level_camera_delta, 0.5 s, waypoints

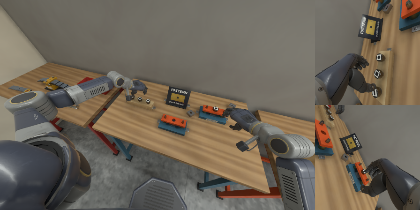R 363 462 292, 15 90 40, -32 -34 89, 42, tips 15 18 124, 21 75 126, 4 76 125, -12 76 122, -27 78 109. L -129 510 544, -15 93 32, -90 0 -43, 63, tips 15 -8 125, 21 -85 126, 4 -86 126, -12 -86 122, -27 -85 110. Base. Camera 619, 0 75 66, 100 0 0

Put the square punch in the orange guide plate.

Rt500500500i500500500m500500500r500500500l500499500 L502500499t500500500i500500500m500500500r500500500l499496499 B500500500
